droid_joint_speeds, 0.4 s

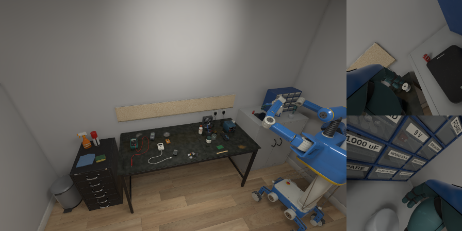R joints 58 80 -37 97 55 -106 83, 578 -466 296, 0 -1 -100, 44 -90 0, 77, tips 15 0 125, 21 93 126, 4 93 125. L joints 94 43 -53 91 67 -98 63, 611 33 402, 0 0 -100, -100 0 0, 96, tips 15 12 123, 21 -106 124, 4 -106 125. Torso joints 494. Base. Camera -362 1660 1328, 77 -34 -53, -41 -91 0

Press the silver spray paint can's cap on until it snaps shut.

[-0.11, -0.02, -0.02, 0.02, -0.05, 0.09, 0.06, 0.11, 0.000, -0.009, 0.000, 0.000, 0.009, 0.000, 0.000, 0.009, 0.000, 0.00, 0.00, 0.00, 0.00, 0.00, 0.00, 0.00, 0.00, 0.000, 0.000, 0.000, 0.000, 0.000, 0.000, 0.000, 0.000, 0.000, 0.000, 0.000, 0.000, 0.000]
